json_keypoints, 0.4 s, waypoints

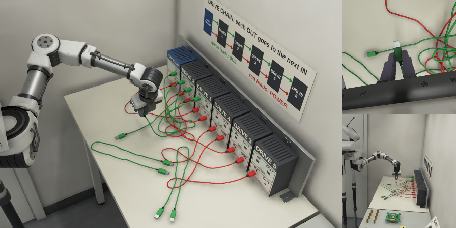R 697 162 105, -3 35 -94, 100 10 1, 14. Base. Camera 337 -820 1053, 32 66 -68, 90 -43 1
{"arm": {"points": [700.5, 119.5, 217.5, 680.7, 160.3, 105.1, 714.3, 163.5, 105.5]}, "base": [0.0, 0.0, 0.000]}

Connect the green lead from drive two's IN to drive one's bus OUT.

{"arm": {"points": [736.0, 93.9, 227.6, 752.6, 135.2, 115.7, 769.6, 124.6, 116.1]}, "base": [0.0, 0.1, 0.000]}
